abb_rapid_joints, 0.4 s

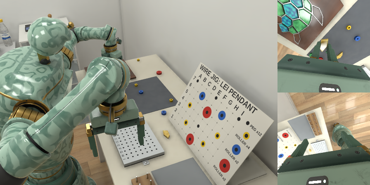R joints 167 68 -117 101 -129 156 -138, 419 -399 314, 0 1 -100, -97 -26 0, 110. L joints -27 83 56 139 142 -128 -42, 342 379 100, 1 0 -100, 74 -67 1, 22. Torso joints 191. Base. Camera 488 -897 812, -1 83 -56, 100 -2 -5
T_ROB_R: MoveAbsJ [167.0,68.1,-116.5,101.0,-129.2,156.4,-137.9], vmax, fine, tool0;
T_ROB_R: g_MoveTo 110.0;
T_ROB_L: MoveAbsJ [-27.0,82.9,55.9,139.0,141.8,-127.8,-42.2], vmax, fine, tool0;
T_ROB_L: g_MoveTo 22.4;
Set_torso [190.5];
Set_base [0.0,0.0,0.0];

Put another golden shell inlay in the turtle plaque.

T_ROB_R: MoveAbsJ [166.6,68.1,-116.6,100.6,-129.2,156.0,-138.0], vmax, fine, tool0;
T_ROB_L: MoveAbsJ [-27.0,83.7,55.5,138.8,141.4,-127.0,-42.4], vmax, fine, tool0;
T_ROB_L: g_MoveTo 13.1;
Set_base [-73.0,29.3,3.5];
